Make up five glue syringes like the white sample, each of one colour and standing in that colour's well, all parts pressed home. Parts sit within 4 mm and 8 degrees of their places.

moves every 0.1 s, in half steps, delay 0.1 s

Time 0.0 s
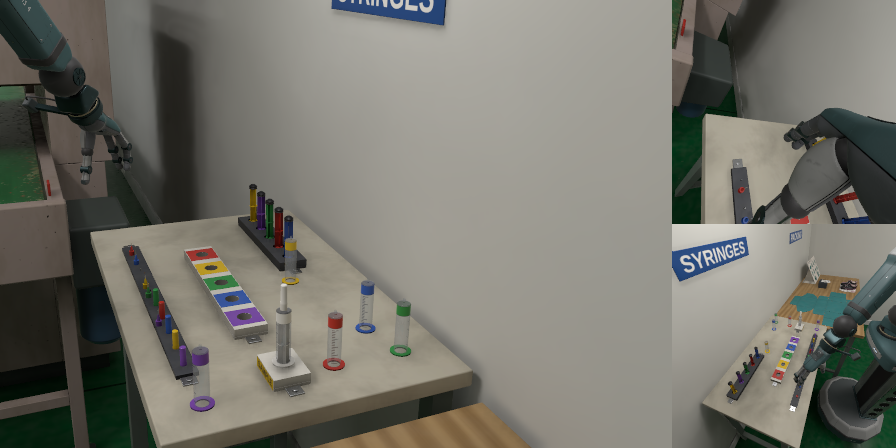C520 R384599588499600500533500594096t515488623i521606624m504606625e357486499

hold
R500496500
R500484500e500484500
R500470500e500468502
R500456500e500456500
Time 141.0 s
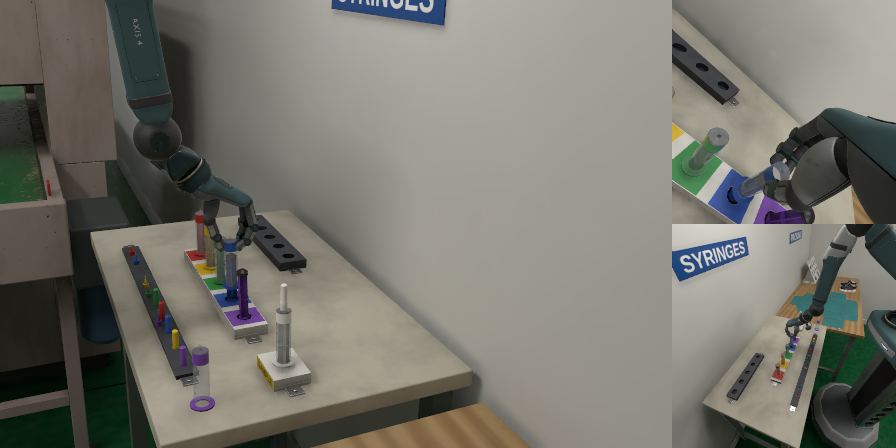C520 R454617540504600501593496537015t514530624i523560625m505559624e407480517

R498526499t504531487i498486494m500486493
R498524499t504534485i498484494m500484492
R498522499t504535484i498483493m500483491
R498520499
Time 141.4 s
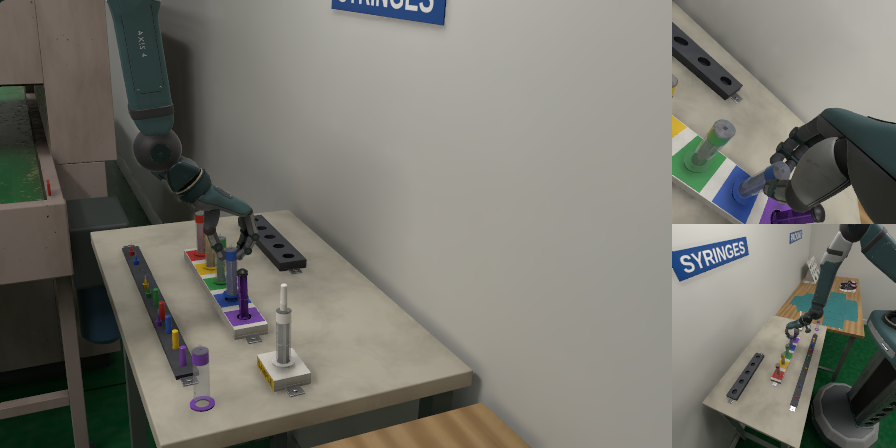C520 R454622539504600501593496537014t515531624i524560624m506559624e410484519

R498520499
R498516501
hold
hold
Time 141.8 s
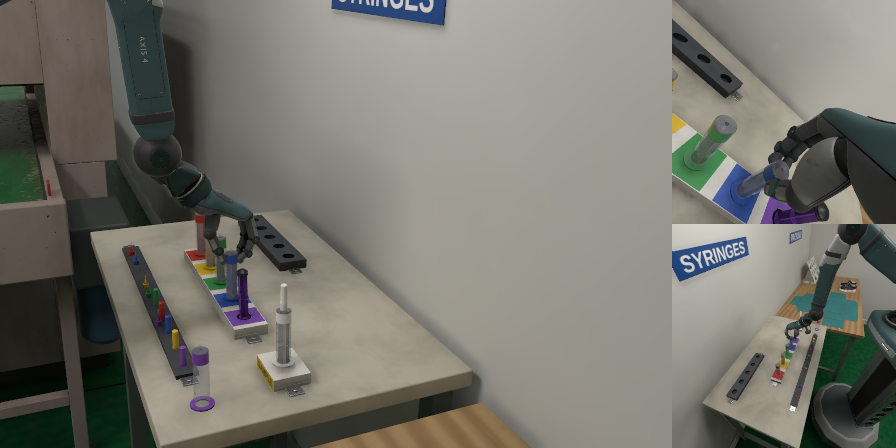C520 R454623539504600501593496537014t514531624i526559624m510560624e411485519

R498508501t503519494i497492498m497491497
R498502501t500501500i500500501m500499500
R498502501t500498500i500502500m501502500
Rt500496500i501504500m502504500
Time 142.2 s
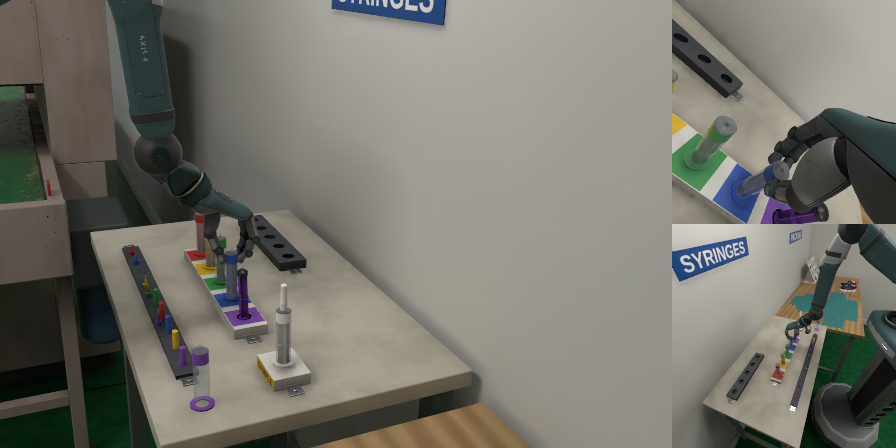C520 R454623539504600500593496537016t513529624i526560625m509561625e411485519

Rt501491500i501511500m500511500
R499498502t501488500i501514500m500514500
R499478502t501492500i498510500m497510500
R499460498t501497500m497504500
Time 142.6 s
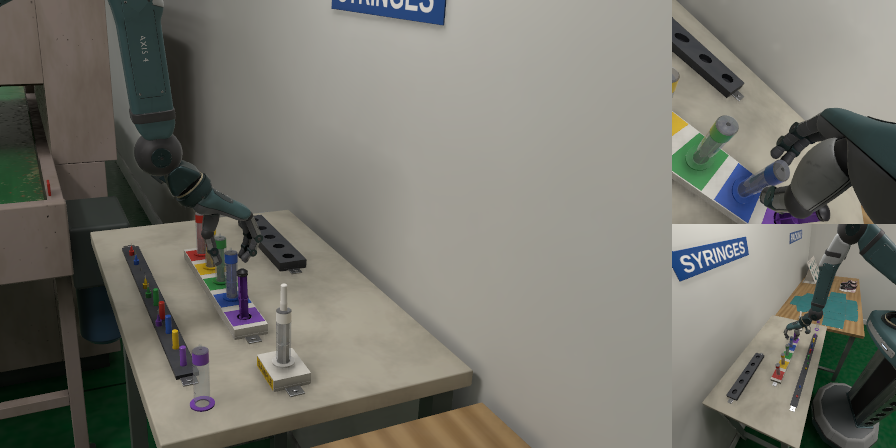C520 R454623539503600500593497537037t514520624i527572625m510573625e411485519

R499458489500502500500t501501500m497499500
R500468477500506500500i499500500
R500482450500512500500
R499490423500518500500
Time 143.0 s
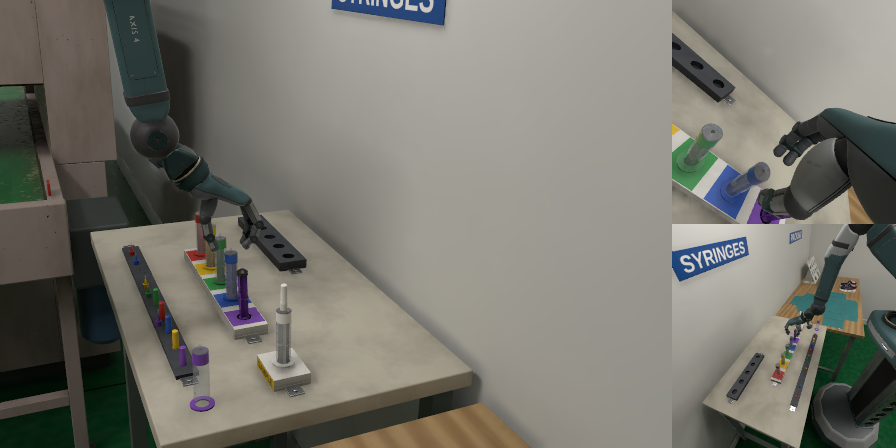C520 R454615536504600501594496534040t515520624i524574625m507574625e406478516

R499496404499524502500
R499498396499526502500
R500500394499526502500
R500500392499528502500
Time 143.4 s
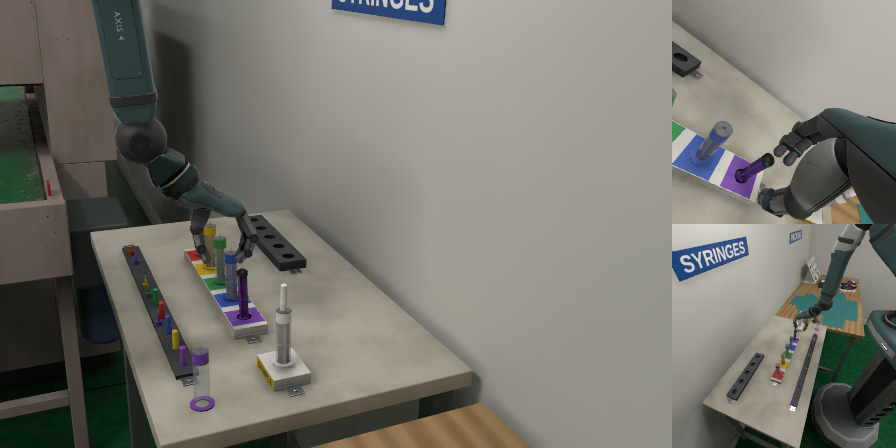C520 R453614517503600500598497518039t515520624i524574625m506574625e407476506

R500500392499528502500
R498500391499528502500
R498502391499528502500
R498504391499528502500
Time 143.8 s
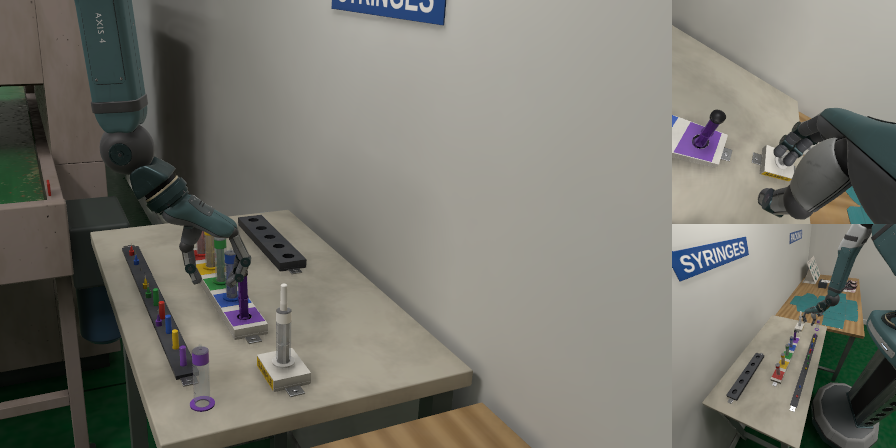C520 R453614495501600500600499497039t515520624i524574625m506574625e407475494

R499506389499528502500
R500508394499526502500
R499514404500522500500
R498518420498518499500
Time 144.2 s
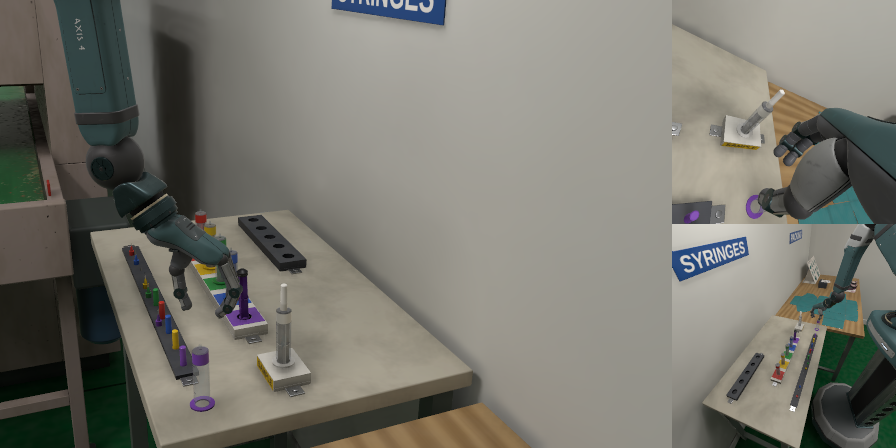C520 R453616474500600500597500478039t515520624i524574625m506574625e407476481

R499522446500512500500
R498524470500506500500
R498516487
hold
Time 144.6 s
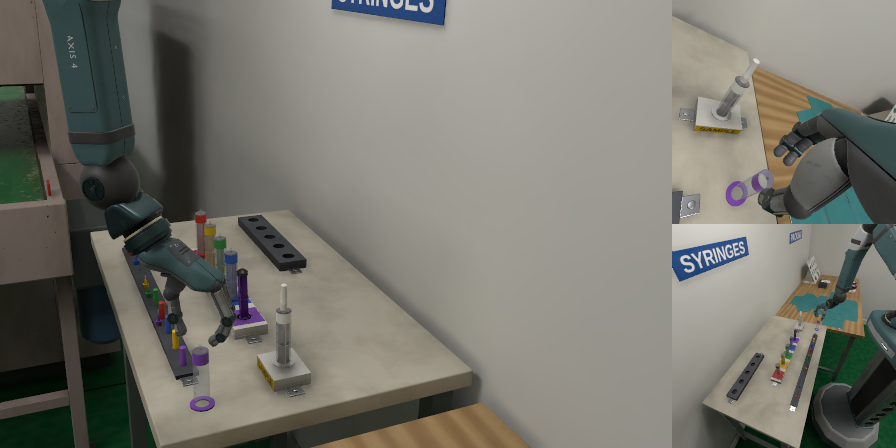C520 R453620464500600500595500470039t515520624i524574625m506574625e409480474

R501500498500500500500
hold
R500504500t500504500i500496500m500496500
R500520500
R500536500i500496500m500496500
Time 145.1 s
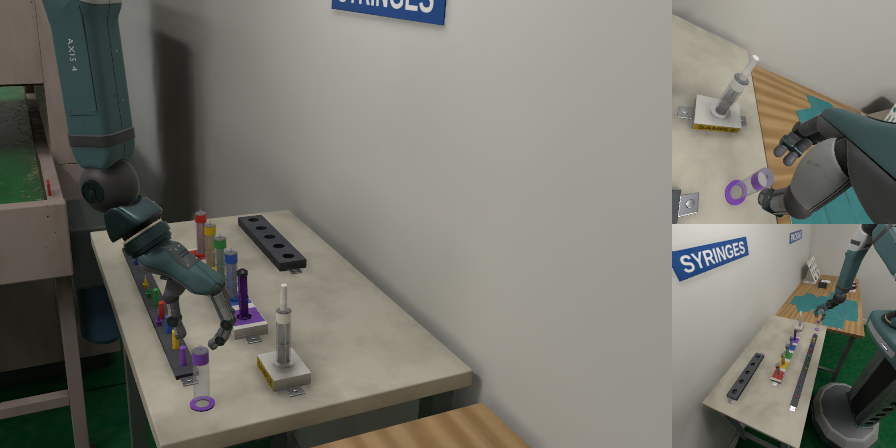C520 R453621464500600500595500470038t515520624i524573625m506573625e409481474

R500538500t500503500i500496500m500496500
R500526500t500503500i500496500m500496500
R500512500i500496500m500496500
Rt500503500i500496500m500496500
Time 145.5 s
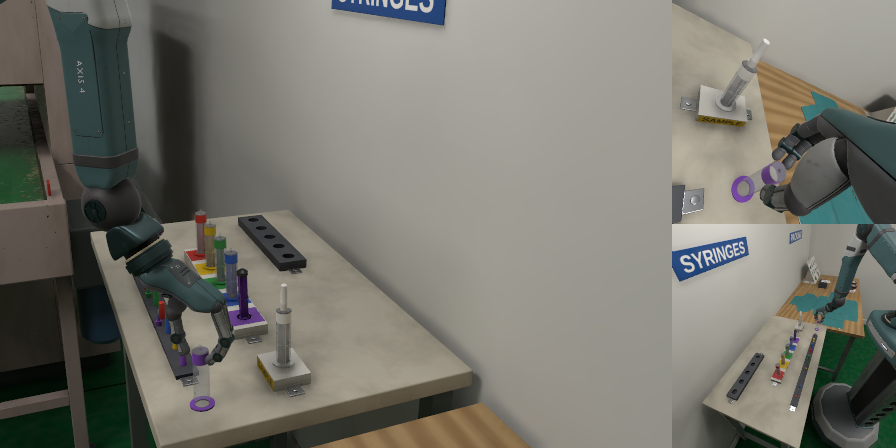C520 R453627464500600500595500470029t515524624i524568625m506568625e414487472

Rt500503500i500496500m500496500
Rt500503500i500496500m500496500
Rt500498500i500496500m500496500
Ri500496500m500496500
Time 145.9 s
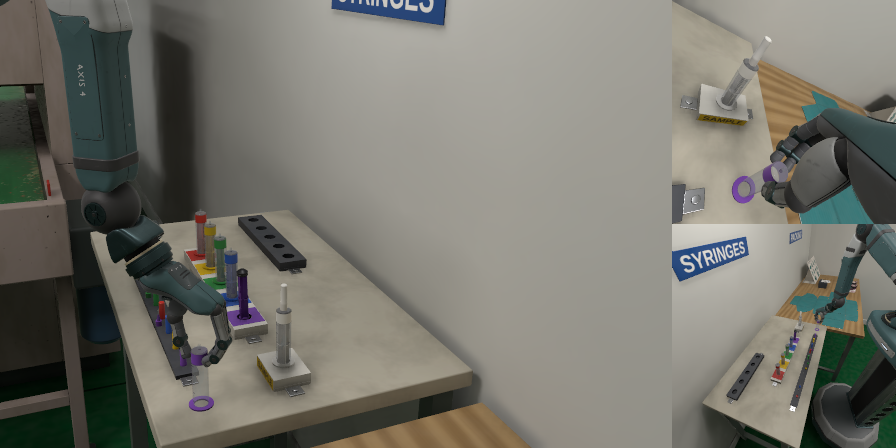C520 R453628464500600500595500470020t515528624i524563625m506562625e414488472

Ri499496500m500496500
Ri499495500m500496500
Ri500495500m500495500
Ri500501500m500495500
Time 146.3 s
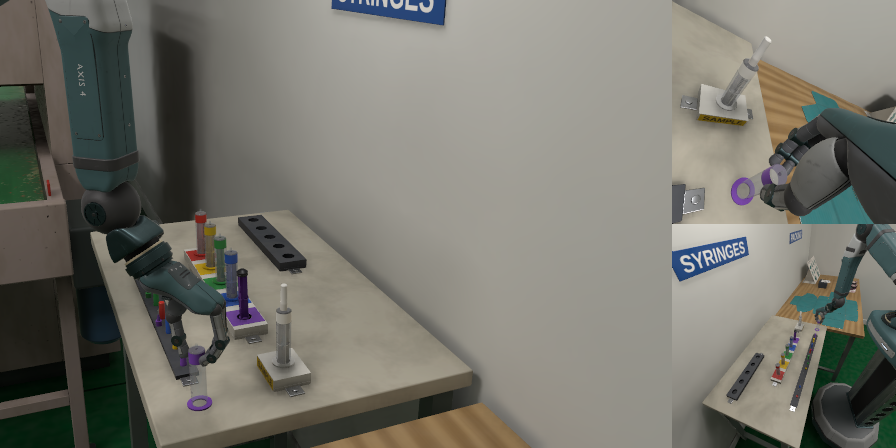C520 R453628464500600500595500470019t515524624i524558625m506558625e414488472

Rt501512498i499497498m500497498
Rt502524493i498492496m499493495
Rt502527492i498489496m499492495
R500498500t501521494i498490497
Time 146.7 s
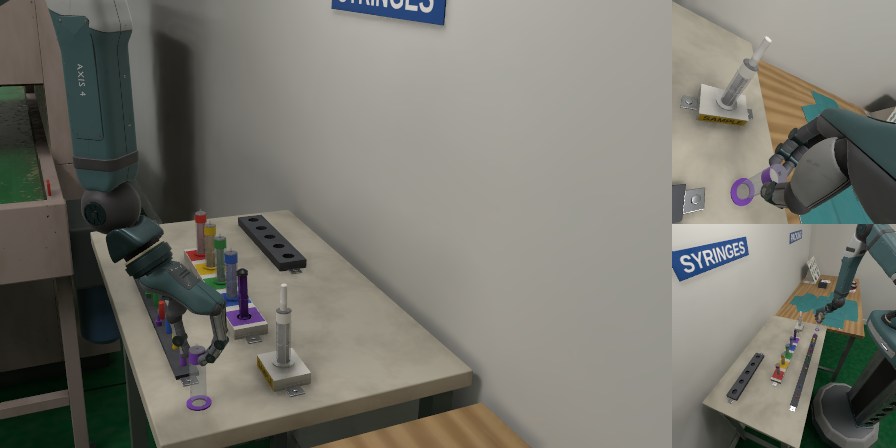C520 R453628464500600500595500470015t516527624i524558625m506557625e414488472

R499478502t501521494i498489496m500490496
R499454504i498488495m500490495
R502426515501496498500t501522493m499489495
R504410530501492498500t501523493
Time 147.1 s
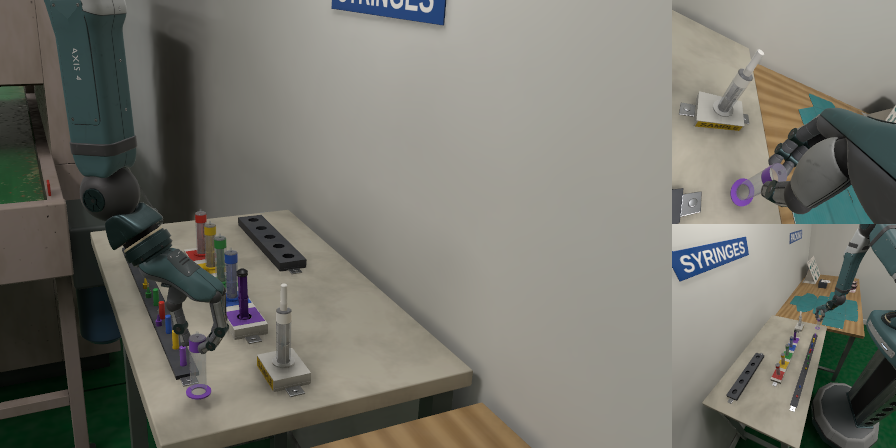C520 R453621464500600500595500470015t516527624i524558625m507557625e411484473

R508408552500486500500t502525491i497488495m499488494
R509418571500482500500t503528490i497487495m500487493
R512434589501478498500t503529489i497486495
R513450600501474498500
